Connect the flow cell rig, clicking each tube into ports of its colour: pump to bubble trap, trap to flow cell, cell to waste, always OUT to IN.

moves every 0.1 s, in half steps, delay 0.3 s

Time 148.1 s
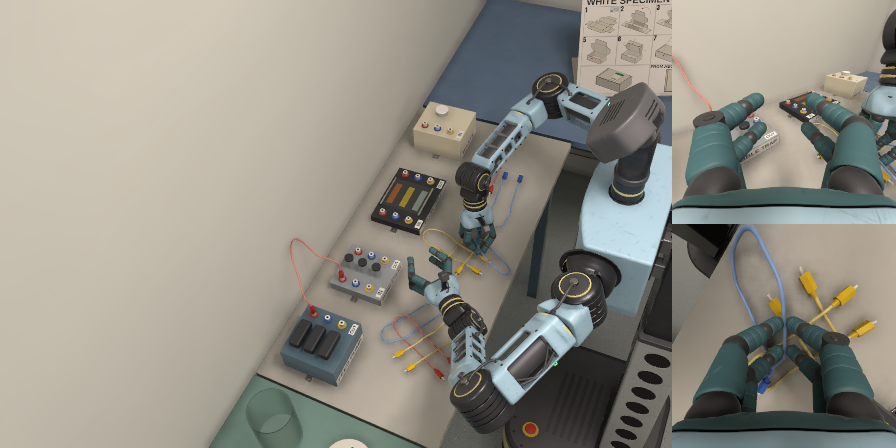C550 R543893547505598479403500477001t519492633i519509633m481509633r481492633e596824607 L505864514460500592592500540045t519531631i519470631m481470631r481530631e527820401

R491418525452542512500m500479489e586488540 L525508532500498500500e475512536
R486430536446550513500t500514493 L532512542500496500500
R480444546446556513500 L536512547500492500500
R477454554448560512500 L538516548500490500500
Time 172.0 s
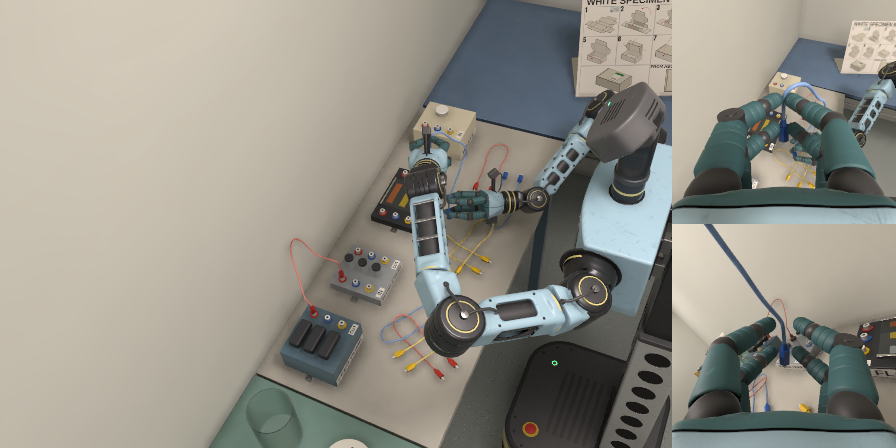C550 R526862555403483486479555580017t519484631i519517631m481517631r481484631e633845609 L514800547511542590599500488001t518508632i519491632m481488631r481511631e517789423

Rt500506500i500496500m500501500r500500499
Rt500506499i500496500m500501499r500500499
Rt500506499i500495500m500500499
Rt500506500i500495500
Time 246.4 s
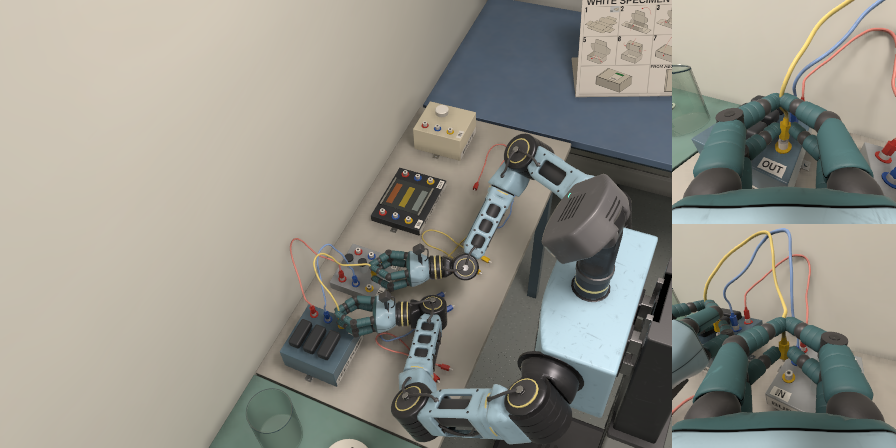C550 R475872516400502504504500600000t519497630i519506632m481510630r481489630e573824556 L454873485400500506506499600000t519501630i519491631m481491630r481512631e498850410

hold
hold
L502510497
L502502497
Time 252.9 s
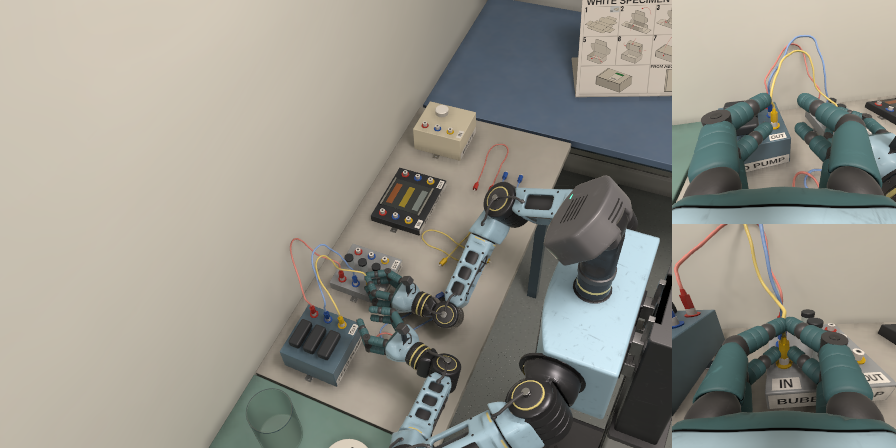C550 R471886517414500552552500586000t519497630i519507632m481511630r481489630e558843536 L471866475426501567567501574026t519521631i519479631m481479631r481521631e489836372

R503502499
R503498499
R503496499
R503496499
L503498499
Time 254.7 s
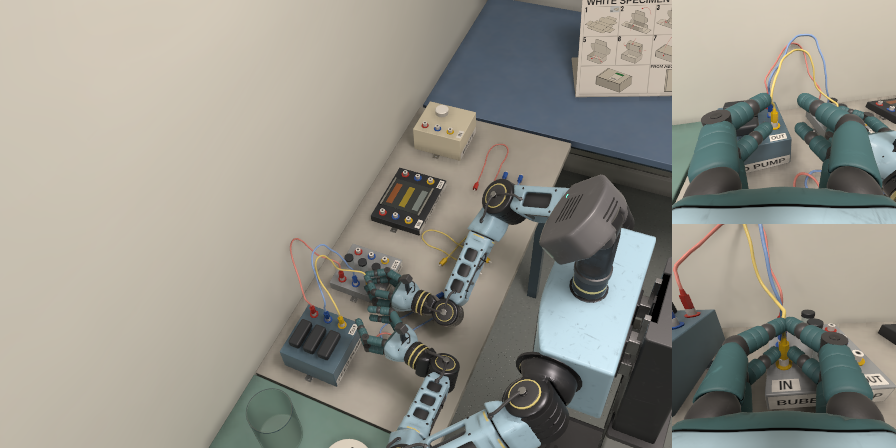C550 R470885517414502551551500586000t519497630i519507632m481510630r481489630e559842537 L470866476426502567567501574026t519521631i519479631m481479631r481521631e489836372

hold
Rt500528480i500457462m500459467r500540468
Rt500515490i500471479m500471482r500528483
Rt500497499i500496495m500493497r500507497
Rt500487501i500510499m500506500r500495500
Rt500486502i500512500m500506501r500494501
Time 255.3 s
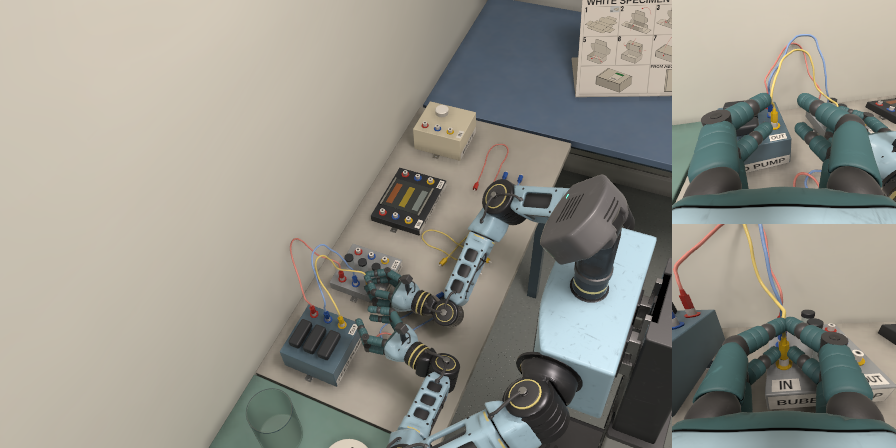C550 R470885517414502551551500586000t519497630i519507632m481511630r481489630e559842537 L470866476426502567567501574026t519521631i519479631m481479631r481521631e489836372

R503498499t500488502i500510501m500506500r500494501
Rt500496501i500504501m500503501r500497501
Rt500501500m500501500r500499500
R509496496t500502500m500499500 L503498499501500498500
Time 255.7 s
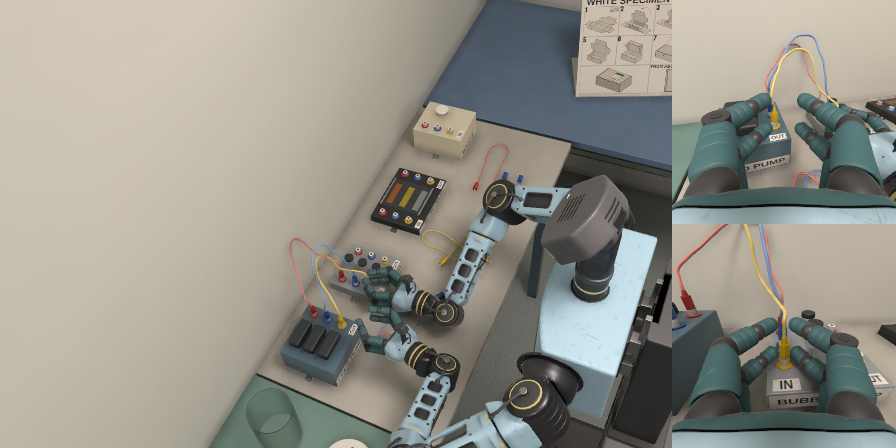C550 R471885517414502551551500586015t518484631i519515631m481516631r481485631e559842537 L470866476426502567567501574026t519521631i519479631m481479631r481521631e489836372

R529486485500498500500t500501500 L503498499501502498500
R546480480497496501500 L508496495501510491500
R551480483495488504500 L516492489503526476500
R546484494490482508500 L523488482509540460500
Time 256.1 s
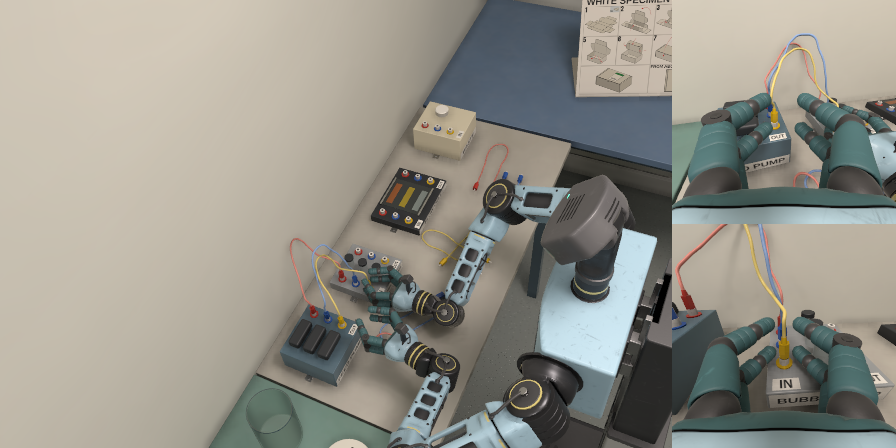C550 R471885516414502551551500586018t518483631i519517631m481517631r481483631e559842537 L470866476426502567567500574026t519521631i519479631m481479631r481521631e489836372

R539488501490478508500 L526486478511546450500
R532490506488476507500 L525488480510546443500
R528492508488476507500 L522490481509544442500
R525492513490478505500t500496500i500504500m500504500r500496500 L520492484506542438500
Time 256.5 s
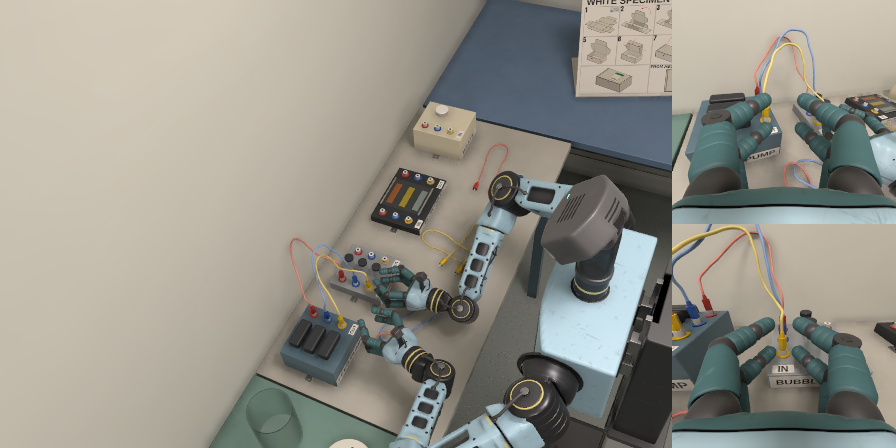C550 R479882514411502545545504589018t518483631i519517631m481517631r481483631e563840542 L473865474438510578577487563026t519521631i519479631m481479631r481521631e490831365

R525494513490478505500 L519492486505542437500
R525494513491480504500 L520492487501538435500
R524494515491480504500 L520496487501534432500
R524492515492480502500 L521496490496534431500
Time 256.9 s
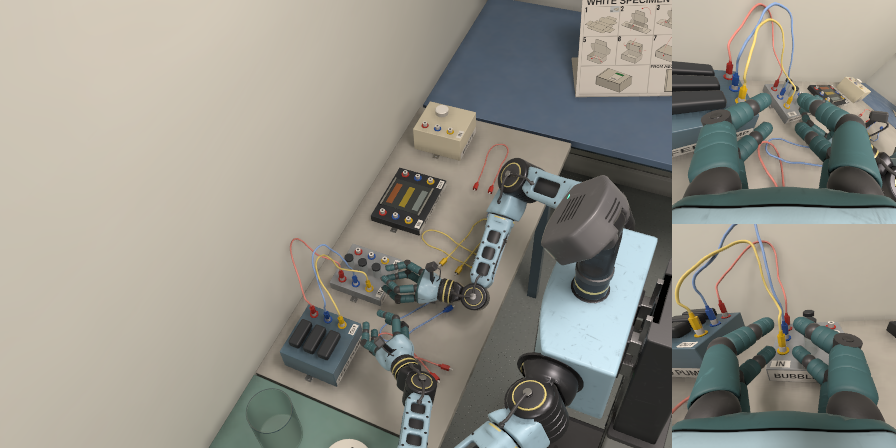C550 R483881515405501532532512594021t518481631i519518631m481518631r481481631e569836549 L477864472465522591580457541026t519521631i519479631m481479631r481521631e494823352

R524494515493478500500 L520496491487538439500
R525492516494478501500e549480527 L525494494475544446500e480484520
R527492517497478501500e559486526 L531492496465546451500
R530492519500478500500e568490524 L537494495454544457500
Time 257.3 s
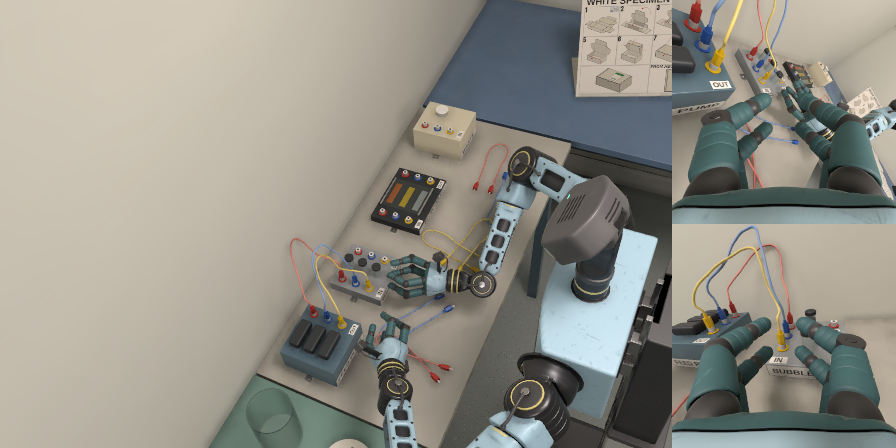C550 R487880517402501520520517596025t518479631i519521631m481521631r481479631e576833554 L480864470495530595564428526026t519521631i519479631m481479631r481521631e498822347

R531490518503476499500e569486522 L545496493444538469500
R533488516506474502500 L549498491436532485500
R533486516511476502500 L551500490436522504500
R534486514512478503500e556482512 L552504488441512522500
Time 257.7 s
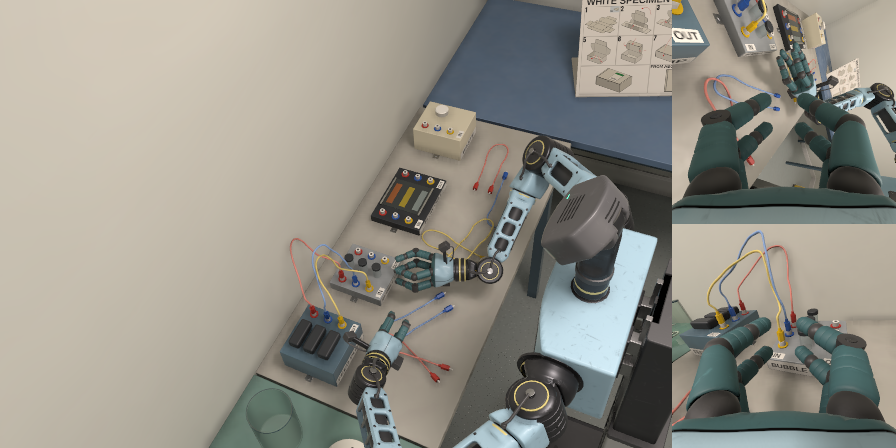C550 R491878519400501509509519598025t518479631i519521631m481521631r481479631e585830559 L485863469526543587550417526026t519521631i519479631m481479631r481521631e494819351

R532484513515480502500e556484509 L552508488453502532500
R532482513517482504500 L549514486465492537500
R531480510518482505500 L546524487477484533500
R531480510518482505500 L542532486486478526500
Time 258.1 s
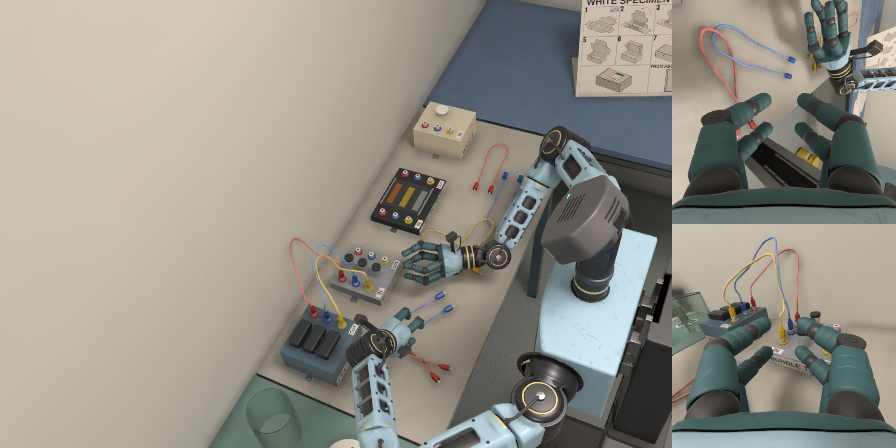C550 R497876522400501494494513599025t518479631i519521631m481521631r481479631e595826562 L495864467537572559555432549026t519521631i519479631m481479631r481521631e488810360

R531476508518484505500 L538540489489474517500
R532474509516486505500e552486500 L537548490485472509500e486486536
R532470509511488505500 L535552494473470509500e479484567
R532472509508490503500 L531552496459472512500e476478605
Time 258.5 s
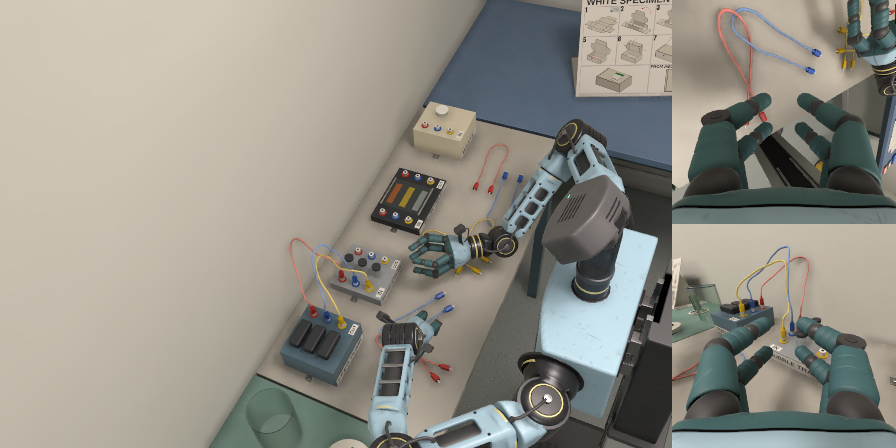C550 R502873524401500484484502599025t518479631i519521631m481521631r481479631e604823563 L502869465517584551560450563026t519521631i519479631m481479631r481521631e487802363

R528474508 L527546503447476521500
R523478508501496498500 L518542505438480522500
R520478506497498498500 L512538503440476512500
R518482505495498497500 L507536500451472502500
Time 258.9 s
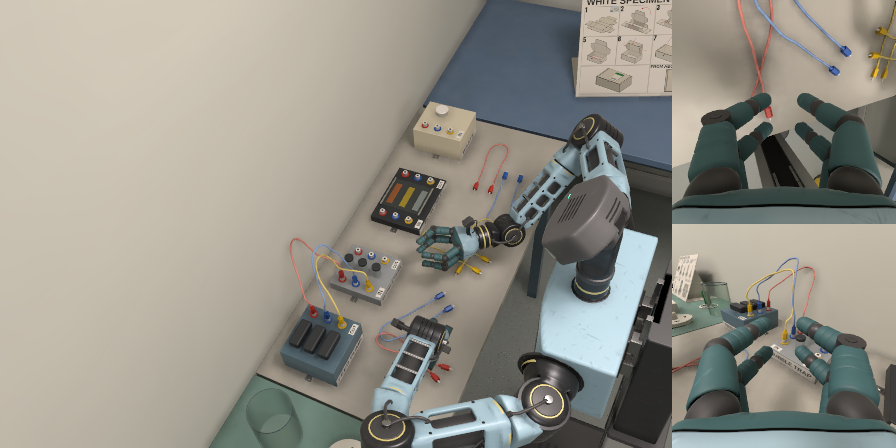C550 R507868525403499477477495597025t518479631i519521631m481521631r481479631e613820563 L507878463505593537551466579026t519521631i519479631m481479631r481521631e484799373

R515482502492500497500 L506530499471478498500
R512486500 L504524498
R507490500496502500500
hold
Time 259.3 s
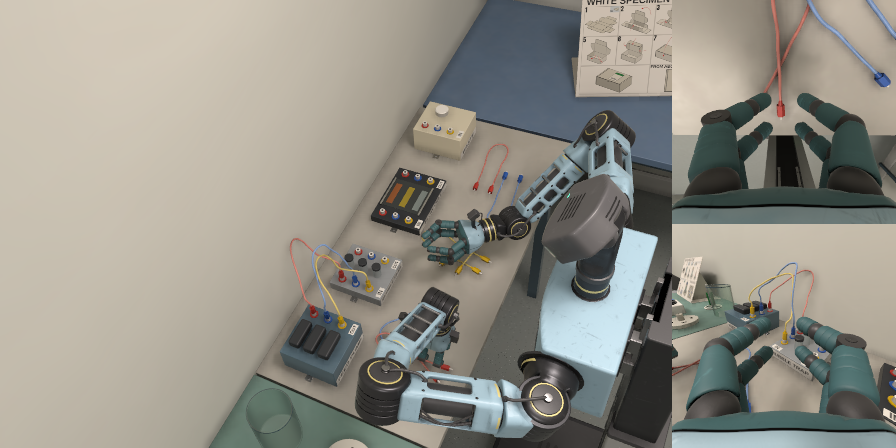C550 R511865527403500476476498597025t518479631i519521631m481521631r481479631e619818562 L509885464496600506540497591026t519521631i519479631m481479631r481521631e482797396

L499502497500500500500
L499500497
hold
hold
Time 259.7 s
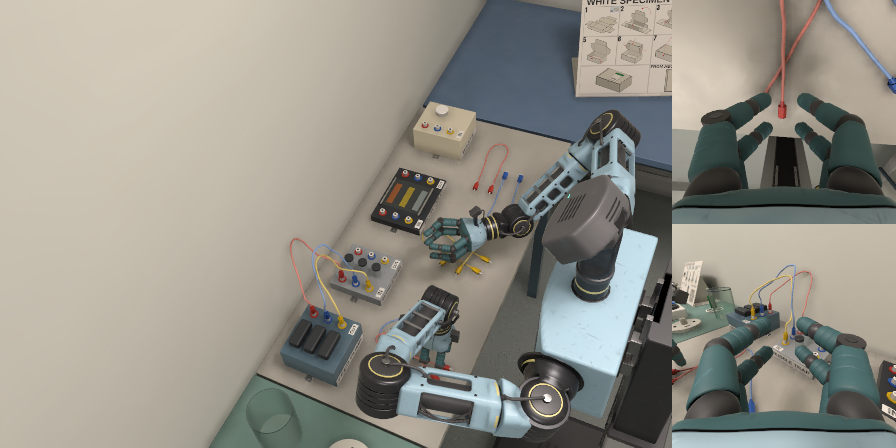C550 R512864527403500477477500597025t518479631i519521631m481521631r481479631e622817561 L509887464496600502537500593026t519521631i519479631m481479631r481521631e483798400

hold
R500498496
L500498496
R500500496
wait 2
L501500498
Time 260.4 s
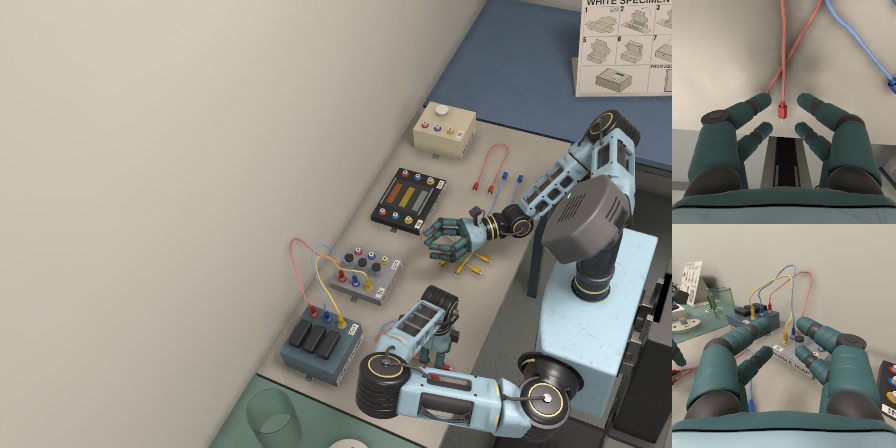C550 R512864527403500477477500597025t518479631i519521631m481521631r481479631e622817561 L509887463496600502538500593026t519521631i519479631m481479631r481521631e483798400

hold
Lt500497500i500504500m500503500r500497500
L502510497502502501500t500498499i500504499r500497499
L502524497501502503500t500498500i500502500m500501500r500498500
L502538497502504504500t500498500i500504499m500503499r500496499
L500546496501504506500t500499501i500501501m500501501r500499501
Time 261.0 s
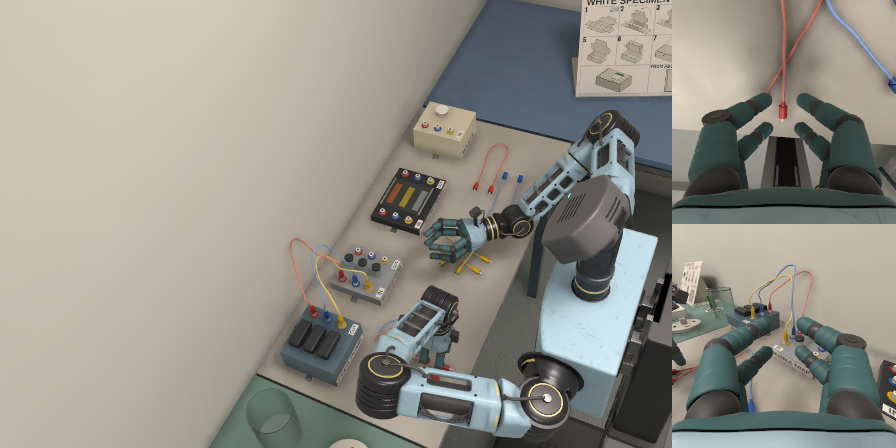C550 R512864527403500477477500597025t518479631i519521631m481521631r481479631e621817561 L509887463496600502538500593023t519520631i519481631m481480631r481520631e483798400

L500546496502504504500t500498499i500504499m500504499r500496499
L500540496t500499500i500499500m500501500r500500501
L499530497i500499500
L499520497m500499501
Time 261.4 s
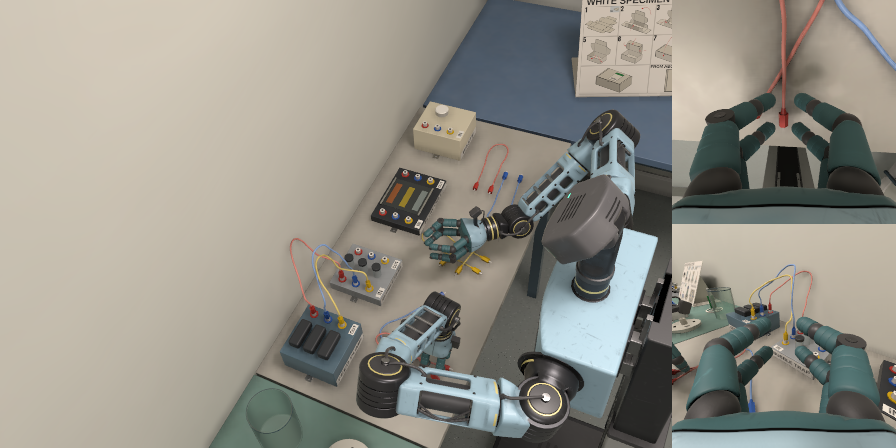C550 R512864527403500477477500597025t518479631i519521631m481521631r481479631e621817561 L509894463494600502539500592018t519518631i519484631m481482631r481517631e483801402

L500512500
Lr500501500
L499508497t500496500i500504500m500504500r500496500
hold
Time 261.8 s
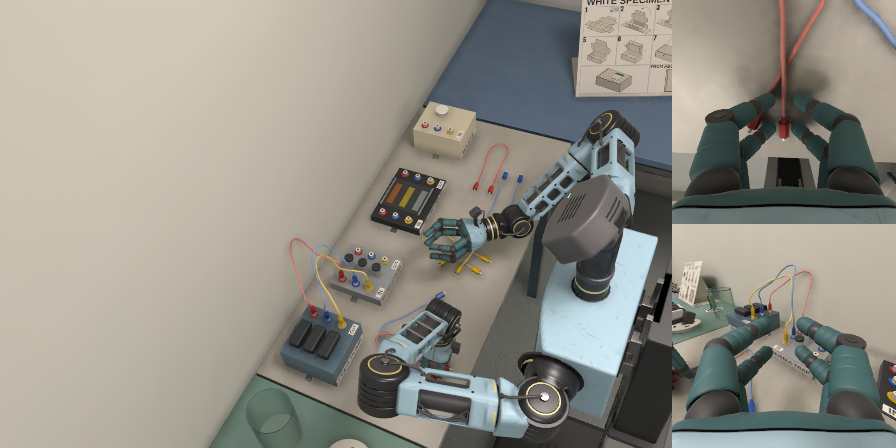C550 R512864527403500477477500597025t518479631i519521631m481521631r481479631e621817561 L509898463493600503540500592017t519517631i519483631m481483631r481516631e482804403

Lt500496500
Lt500496500i500504500m500504500r500496500
Lt500496500i500499500m500504500r500496500
Lt500496500m500504500r500496500
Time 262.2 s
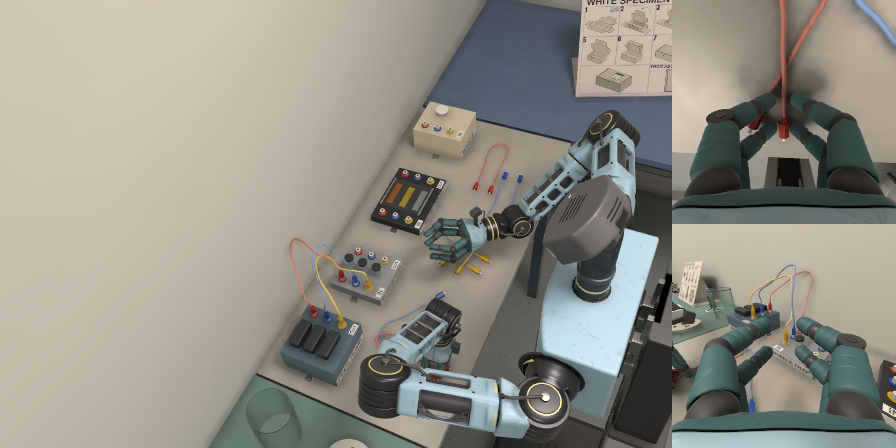C550 R512864527403500477477500597025t518479631i519521631m481521631r481479631e621817561 L509898463493600503540500592013t519514631i519484631m481485631r481514631e482804403

Lt500496500m500499500r500501500
Lt500496500r500501500
Lt500495500
Lt500495500
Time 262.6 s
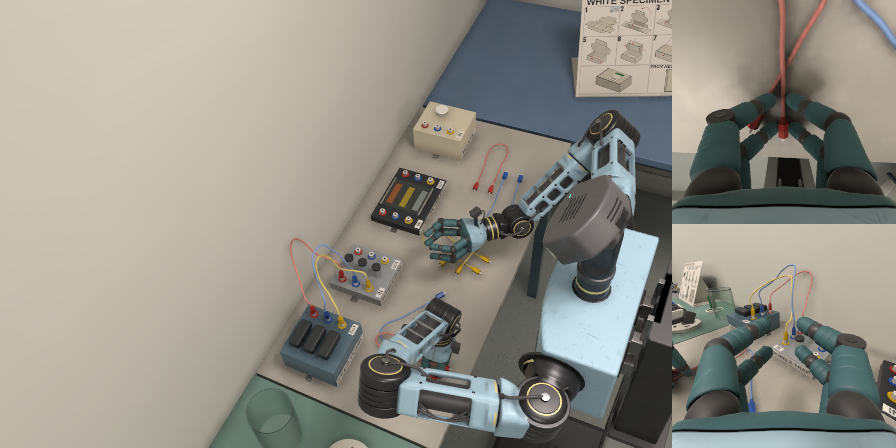C550 R512864527403500477477500597025t518479631i519521631m481521631r481479631e621817561 L509898463493600503540500592009t519510631i519484631m481486631r481513631e482804403

Lt500495500i500499501
Lt500499499i500501500m500502500r500498500
Lt500495497i500508497m500509497r500491497
Lt500492495i500515495m500515494r500485494
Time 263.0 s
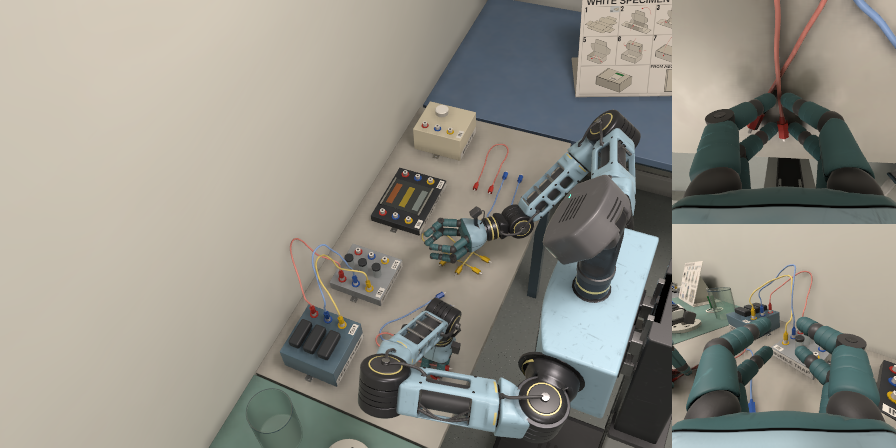C550 R512864527403500477477500597025t518479631i519521631m481521631r481479631e621817561 L509898463493600503540500592003t519503631i519484630m481486630r481513630e482804403

Lt500491495i500516494m500516493r500484493
Lm500516494
Lt500492496
Lr500486494
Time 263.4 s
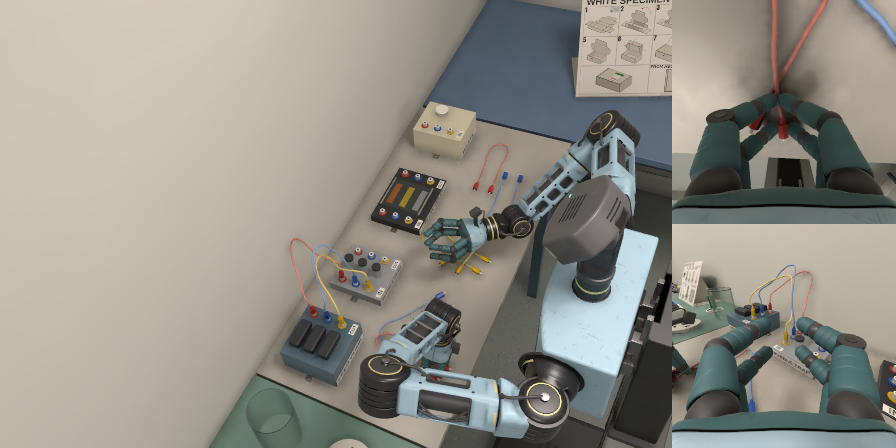C550 R512864527403500477477500597025t518479631i519521631m481521631r481479631e621817561 L509899463493600503540500592000t519501630i519486630m481487630r481511630e482804403

hold
hold
Rt500491500i500509500m500509500r500491500 L501494498i500514495e502492504
Rt500488500i500512500m500512500r500489500 L501478498m500515494
L502440501
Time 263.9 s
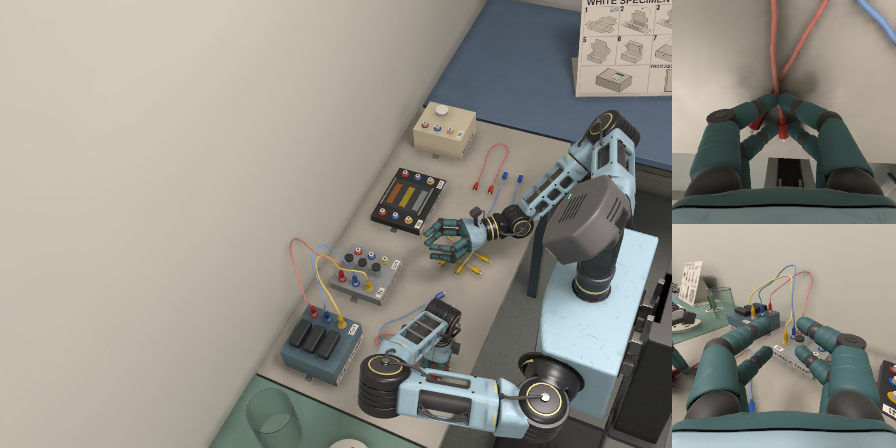C550 R512864527403500477477500597025t518479631i519521631m481521631r481479631e621817561 L509899463493600503540500592000t519501630i519486630m481487630r481510630e482804403

L500404500503504499500t500492496i500513495m500514494r500486494
R503498495 L499390497508522495500
R503500492 L497394498516542489500r500487494
R505506489501502498500r500499500 L490406496525554487500
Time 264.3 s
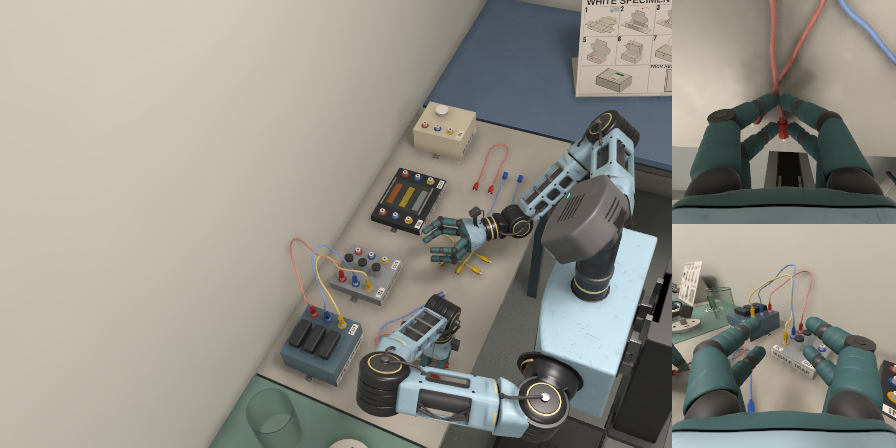C550 R511864527403500477477500597047t518468631i519531631m481531631r481469631e621817561 L508893463493600503540500592000t519502630i519486630m481487630r481511630e483802402

R506512483501504498500 L483414496532560487500
R508516479500506500500 L480420494540558490500
R510518478500508500500 L477424492545554493500
R512516477500508500500 L474424488548550495500
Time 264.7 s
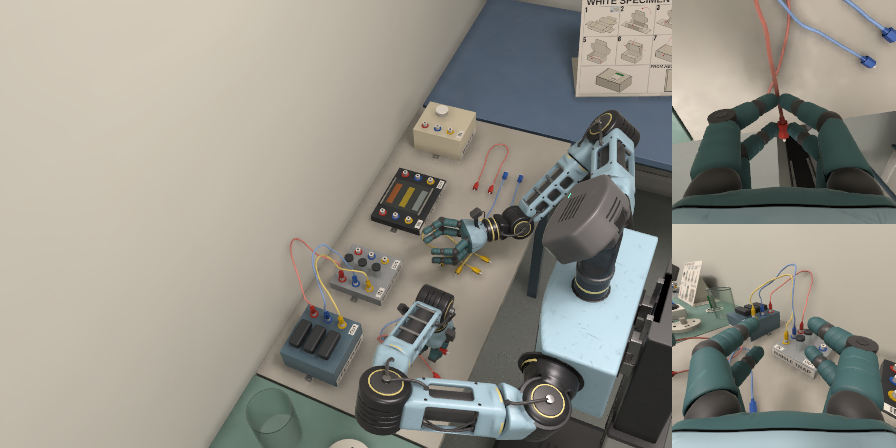C550 R512865526403501477477500597049t518467631i519532631m481532631r481468631e621817561 L508876463501599514560489580000t519502630i519486630m481487630r481511630e483794391

R513518475500510500500 L473422487550546499500
R513520475500512500500 L471412486554542504500e541522391
R513524473500514500500 L471404489555542511500
R514524471500514500500 L475394491553544522500
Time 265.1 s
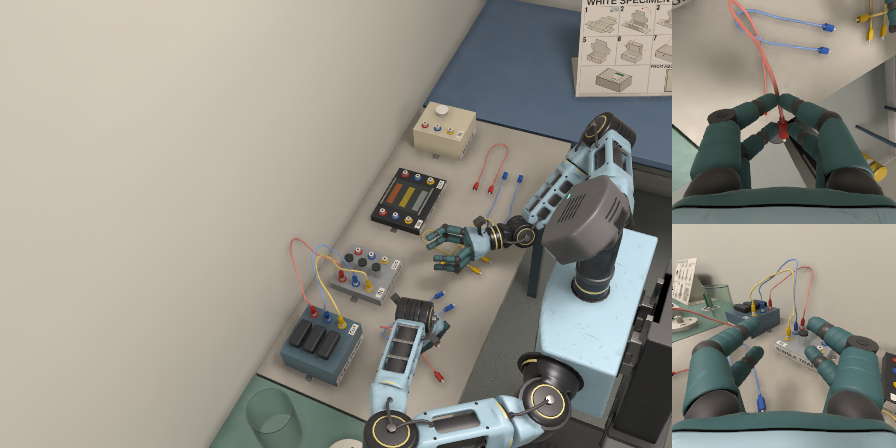C550 R513868523402501481481500598049t518467631i519532631m481532631r481468631e620819561 L504862463513592537580469552000t519502630i519486630m481487630r481511630e485796371

R514524471500514500500 L481392493548546533500
R514522474500512500500 L487396494539548546500
R512520477 L492408497531546555500
R510514485500506500500 L498430499522534552500
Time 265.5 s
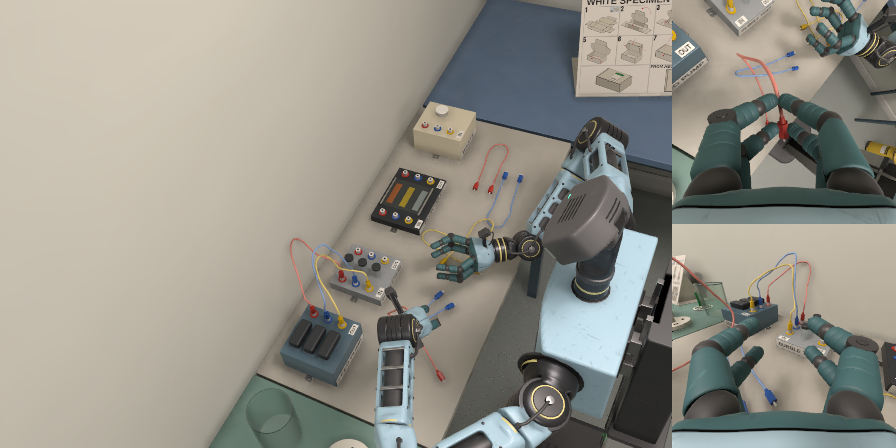C550 R515872519401500489489500599049t518467631i519532631m481532631r481468631e616822562 L499846462518579559592465519000t519502630i519486630m481487630r481511630e492800354

R506508490 L501450498515522540500
L503456499508512524500
L501450498
L503444499
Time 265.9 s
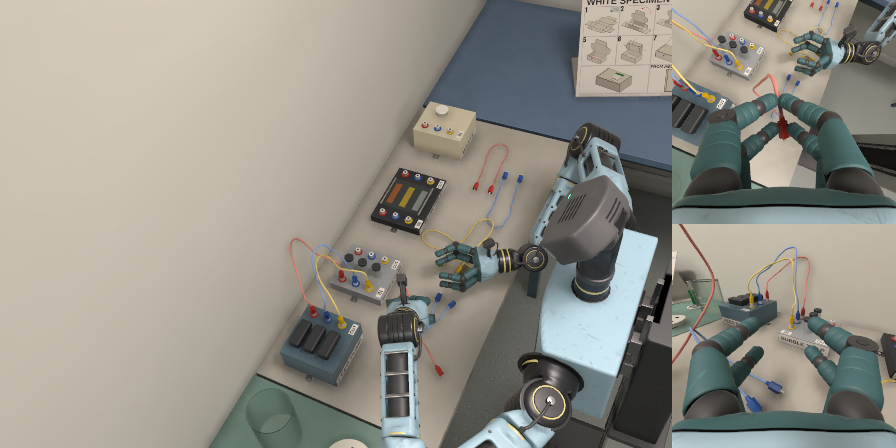C550 R517875515400500494494500600049t518467631i519532631m481532631r481468631e612825562 L498831461511572568599492492000t519502630i519486630m481487630r481511630e496800348

L503440499e501474506
L503440499e500476507
L503440499
L501444498
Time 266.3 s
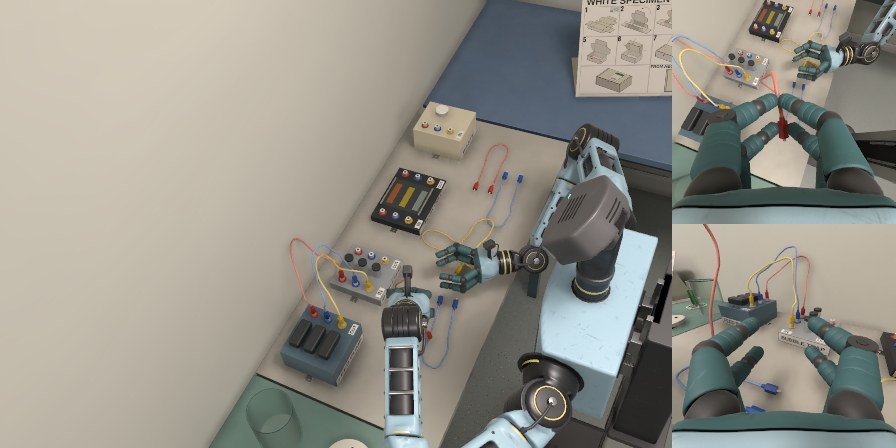C550 R517875515400500495495500600049t518467631i519532631m481532631r481468631e611826562 L498823461508571570599500488000t519502630i519486630m481487630r481511630e497798348

L501446498
L501450498
L503452499
L503454499
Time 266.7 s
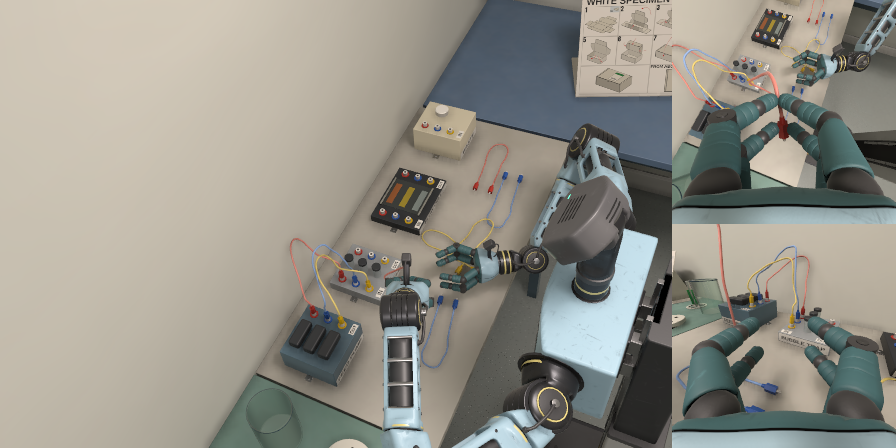C550 R517875515400500494494500600049t518467631i519532631m481532631r481468631e612826562 L498814461508571570599500488000t519502630i519486630m481487630r481511630e497794349

L503456499
L503458499
L501460498
L501466498
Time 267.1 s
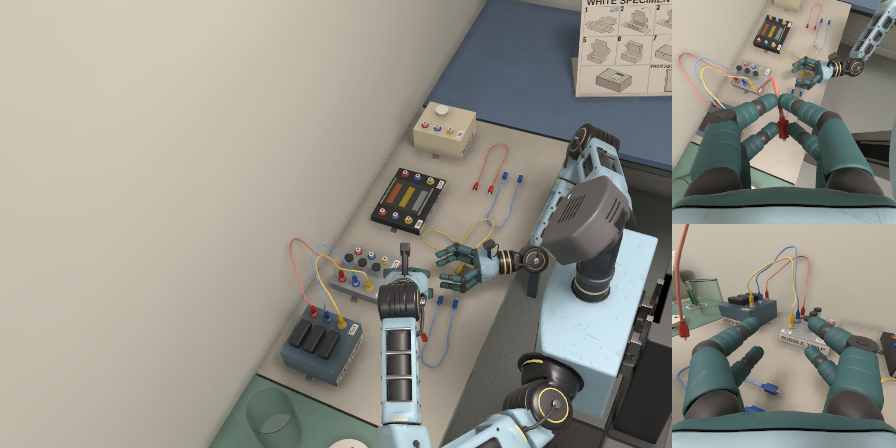C550 R517875515400500494494500600049t518467631i519532631m481532631r481468631e612826562 L498806461508571570599500488000t519502630i519486630m481487630r481511630e496792351

L501470498
L503480499
hold
hold
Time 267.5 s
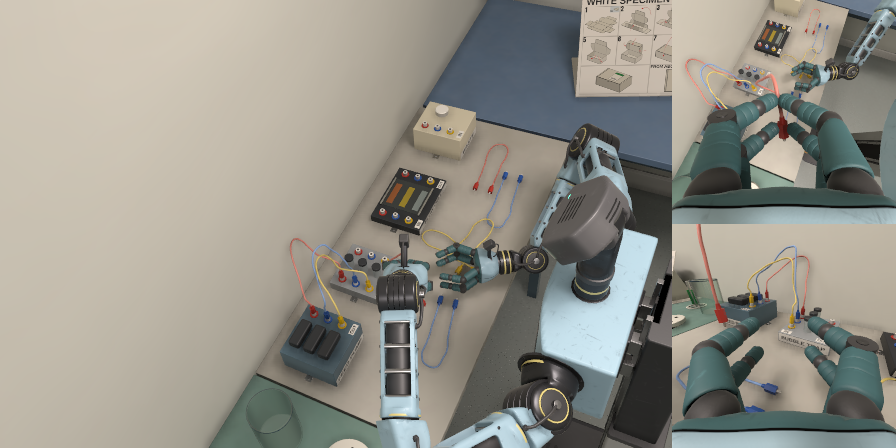C550 R517875515400500494494500600049t518467631i519532631m481532631r481468631e612826562 L498799461509571570599500488000t519502630i519486630m481487630r481511630e496789352

hold
hold
hold
hold
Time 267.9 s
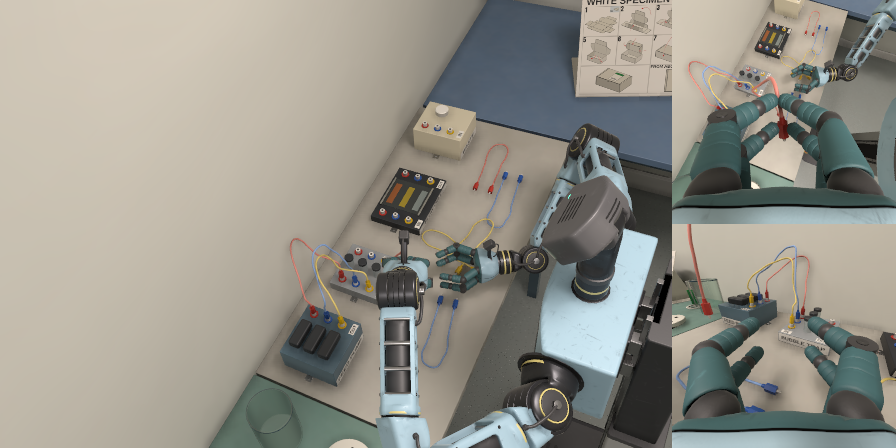C550 R517875515400500494494500600049t518467631i519532631m481532631r481468631e612826562 L498797462509571570599500488000t519502630i519486630m481487630r481511630e496788353

R502500501 L503500499
hold
hold
hold
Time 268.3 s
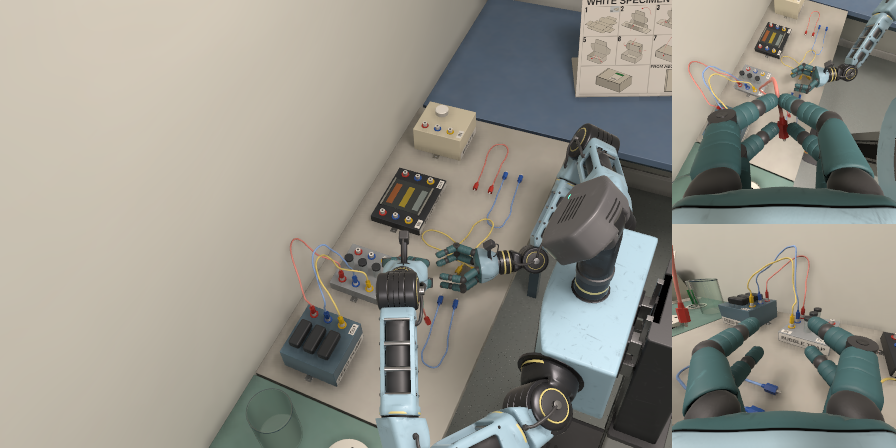C550 R517875515400500494494500600049t518467631i519532631m481532631r481468631e612826562 L498797462509571570599500488000t519502630i519486630m481487630r481511630e496788353

hold
hold
hold
hold
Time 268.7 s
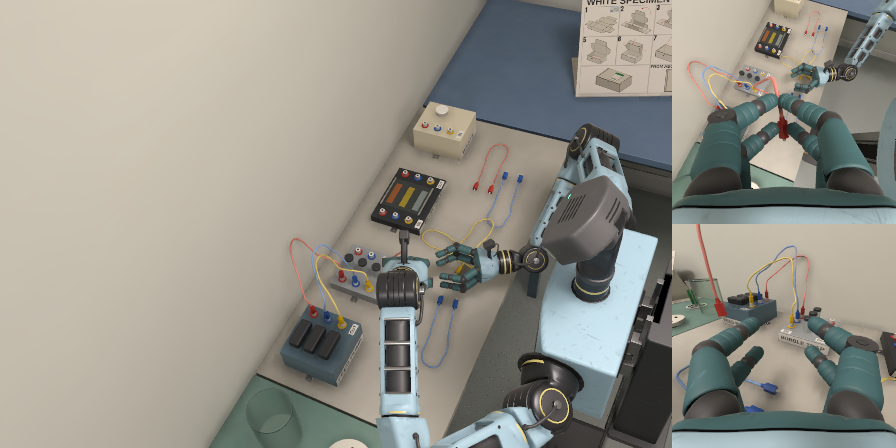C550 R517875515400500494494500600049t518467631i519532631m481532631r481468631e612826562 L498797462509571570599500488000t519502630i519486630m481487630r481511630e496788353

hold
hold
hold
hold
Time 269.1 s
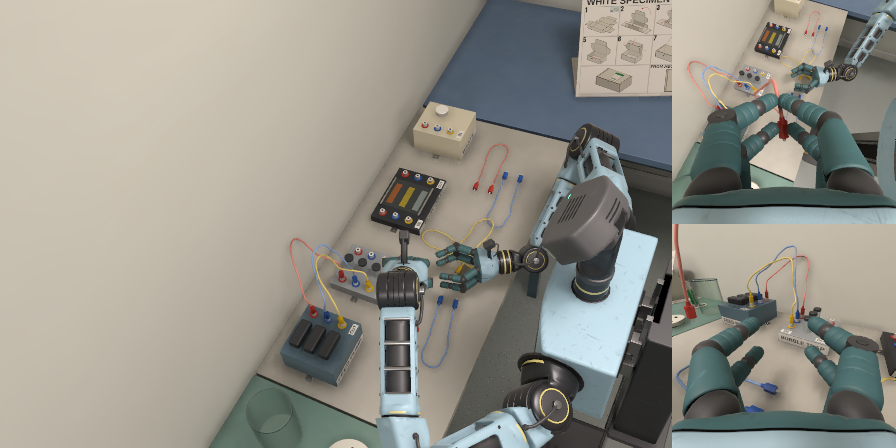C550 R517875515400500494494500600049t518467631i519532631m481532631r481468631e612826562 L498797462509571570599500488000t519502630i519486630m481487630r481511630e496788353

hold
hold
hold
hold
